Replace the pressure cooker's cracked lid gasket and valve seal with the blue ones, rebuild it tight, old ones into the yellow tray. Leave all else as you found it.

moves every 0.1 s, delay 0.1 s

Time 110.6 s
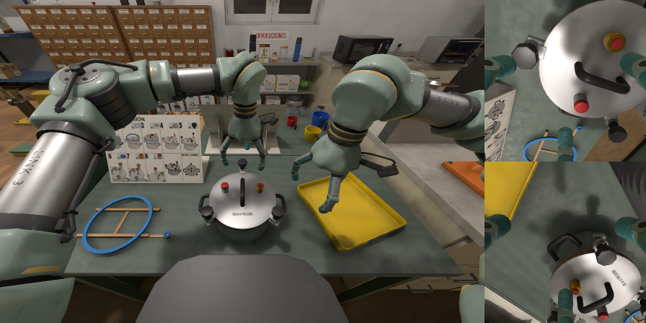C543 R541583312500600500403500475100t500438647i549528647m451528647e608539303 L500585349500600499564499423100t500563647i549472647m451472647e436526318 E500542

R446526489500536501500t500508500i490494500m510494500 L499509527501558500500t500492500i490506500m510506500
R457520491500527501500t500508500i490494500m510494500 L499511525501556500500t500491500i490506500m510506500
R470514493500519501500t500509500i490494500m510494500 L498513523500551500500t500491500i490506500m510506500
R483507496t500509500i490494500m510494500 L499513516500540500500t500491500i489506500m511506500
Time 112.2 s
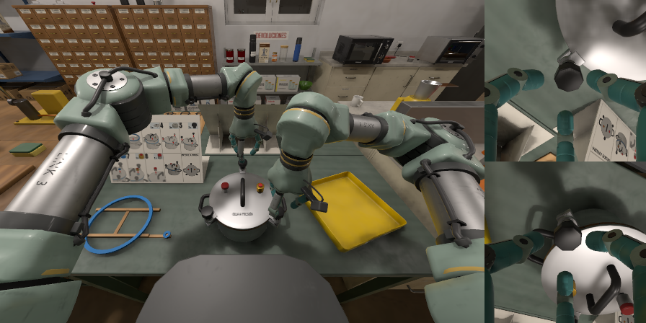C543 R524592309499600500401500514047t500468646i527515647m473515647e592549314 L499592361500600500480500402047t500532647i527484647m472484646e442529320 E500542

hold
hold
R498505498500502500500 L498504499500502500500
R497511497500504500500 L497511498500504500500e500513504
R496519497500505500500 L496520498500506500500
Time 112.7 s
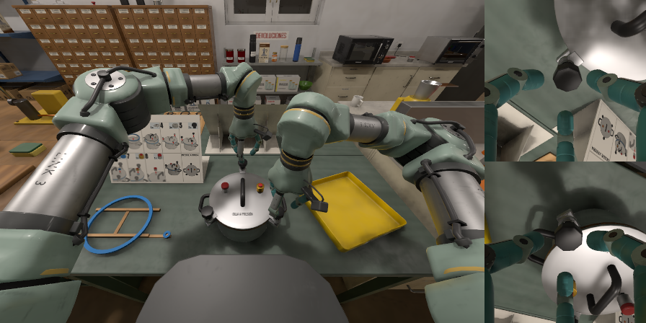C543 R524593309499600500401499515048t500468646i528516647m472516647e592550314 L499592360500600500479500402047t500532647i527484647m472484646e441530320 E500542

R497523497500505500500 L497524498500506500500
R498521498 L497522499
R499516498 L499516499
L499508498
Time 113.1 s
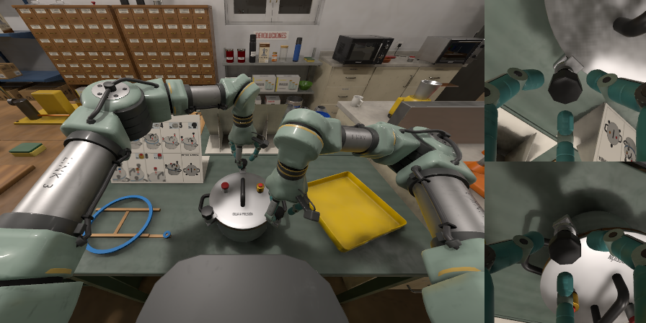C543 R523600309499600499402500520048t500468646i528516647m472516647e592556314 L498600360500600500473500404047t500532647i527484647m472484646e440535321 E500542

hold
hold
L499499499
hold
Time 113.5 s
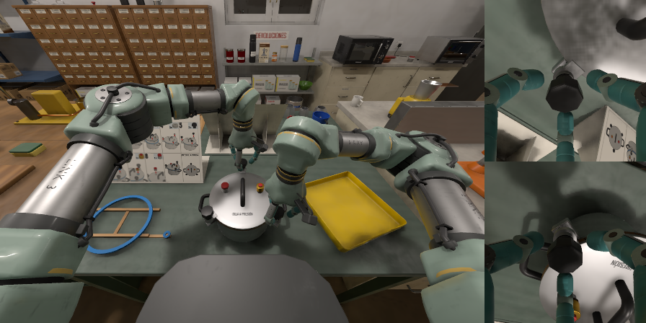C543 R523602309499600500402499520048t500468646i528516647m472516647e592556314 L498602360500600500473500404047t500532647i527484647m472484646e440535321 E500542

Rt500503500i496498500m504498500 Lt500496500i496502500m503502500
Rt500511500i490494500m510494500 Lt500488500i490506500m510506500
Rt500506500i495497500m505497500
Rt500509497i488493495m512493495 Lt500496499i494504498m506503499
Rt500519491i476486486m525486486 Lt500486493i481511489m518510490
